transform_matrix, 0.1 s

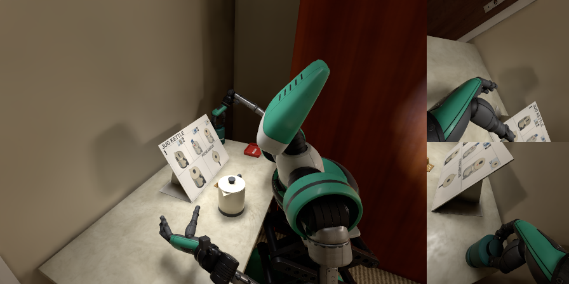R 361 -676 128, 0 0 -100, 90 43 0, 32, tips 14 21 124, 24 69 125, 6 68 125, -10 42 56, -22 42 51. L 504 140 173, 16 -98 13, -96 -12 27, 96, tips 15 12 123, 21 -106 124, 4 -106 125, -13 -107 122, -28 -104 102. Base. Camera 387 657 705, 1 -89 -46, -100 0 -2
right matrix: -0.428 0.904 -0.002 0.361 0.904 0.428 0.001 -0.676 0.002 -0.001 -1.000 0.128; gripper: 0.032; thumb: 0.014 0.021 0.124; index: 0.024 0.069 0.125; middle: 0.006 0.068 0.125; ring: -0.010 0.042 0.056; little: -0.022 0.042 0.051
left matrix: 0.246 -0.957 0.156 0.504 0.168 -0.117 -0.979 0.140 0.955 0.267 0.132 0.173; gripper: 0.096; thumb: 0.015 0.012 0.123; index: 0.021 -0.106 0.124; middle: 0.004 -0.106 0.125; ring: -0.013 -0.107 0.122; little: -0.028 -0.104 0.102
base: 0.000 0.000 0.000

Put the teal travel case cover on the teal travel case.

right matrix: -0.427 0.904 -0.001 0.361 0.904 0.427 0.001 -0.677 0.001 0.000 -1.000 0.122; gripper: 0.018; thumb: 0.016 0.042 0.119; index: 0.023 0.058 0.123; middle: 0.006 0.058 0.121; ring: -0.011 0.042 0.056; little: -0.021 0.042 0.051
left matrix: 0.246 -0.957 0.156 0.504 0.168 -0.116 -0.979 0.140 0.955 0.267 0.132 0.173
